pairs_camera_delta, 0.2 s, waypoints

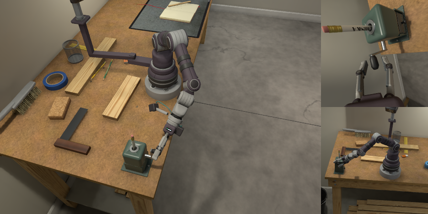R -8 143 689, -44 88 16, 21 -7 97, 36. Camera 1646, -2 -64 -77

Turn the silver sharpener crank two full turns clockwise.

position x=+0 y=+0 z=+0 rotation rx=-0.2 ry=+0.0 rz=-0.1
